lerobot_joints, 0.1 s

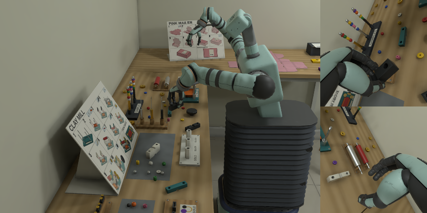R joints 9 94 53 118 145 -112 50, 400 -362 226, 0 0 -100, 91 42 0, 39, tips 12 13 104, 20 65 105, 6 65 105. L joints 83 114 -57 119 135 -62 6, 472 329 132, 0 1 -100, -78 62 1, 12, tips 12 -28 104, 20 -52 105, 5 -52 105. Torso joints 128. Base. Camera 391 1711 783, 10 -90 -43, -99 -10 -2
{"right_j1.pos": 9.2, "right_j2.pos": 93.5, "right_j3.pos": 53.1, "right_j4.pos": 117.6, "right_j5.pos": 144.6, "right_j6.pos": -111.6, "right_j7.pos": 49.6, "right_grip.pos": 48, "right_thumb_x.pos": 12.3, "right_thumb_y.pos": 13.5, "right_thumb_z.pos": 104.1, "right_index_x.pos": 20.3, "right_index_y.pos": 65.1, "right_index_z.pos": 105.1, "right_middle_x.pos": 5.6, "right_middle_y.pos": 65.2, "right_middle_z.pos": 104.8, "left_j1.pos": 82.6, "left_j2.pos": 113.9, "left_j3.pos": -56.6, "left_j4.pos": 119.3, "left_j5.pos": 134.7, "left_j6.pos": -62.1, "left_j7.pos": 5.6, "left_grip.pos": 15, "left_thumb_x.pos": 12.5, "left_thumb_y.pos": -27.5, "left_thumb_z.pos": 104.2, "left_index_x.pos": 20.5, "left_index_y.pos": -51.8, "left_index_z.pos": 105.2, "left_middle_x.pos": 4.9, "left_middle_y.pos": -52.4, "left_middle_z.pos": 105.1, "t1.pos": 128.2, "forward.pos": 0.0, "left.pos": 0.0, "turn_left.pos": 0.0}

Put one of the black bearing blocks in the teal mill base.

{"right_j1.pos": 9.3, "right_j2.pos": 94.0, "right_j3.pos": 52.7, "right_j4.pos": 117.7, "right_j5.pos": 144.4, "right_j6.pos": -111.1, "right_j7.pos": 49.6, "right_grip.pos": 49, "right_thumb_x.pos": 12.4, "right_thumb_y.pos": 13.3, "right_thumb_z.pos": 104.1, "right_index_x.pos": 20.3, "right_index_y.pos": 65.1, "right_index_z.pos": 105.0, "right_middle_x.pos": 5.7, "right_middle_y.pos": 65.3, "right_middle_z.pos": 104.8, "left_j1.pos": 82.5, "left_j2.pos": 113.8, "left_j3.pos": -56.9, "left_j4.pos": 119.0, "left_j5.pos": 135.0, "left_j6.pos": -62.0, "left_j7.pos": 5.1, "left_grip.pos": 0, "left_thumb_x.pos": 16.5, "left_thumb_y.pos": -54.6, "left_thumb_z.pos": 91.7, "left_index_x.pos": 17.8, "left_index_y.pos": -37.5, "left_index_z.pos": 99.4, "left_middle_x.pos": 4.3, "left_middle_y.pos": -38.8, "left_middle_z.pos": 98.9, "t1.pos": 128.2, "forward.pos": -10.9, "left.pos": -41.1, "turn_left.pos": -0.1}
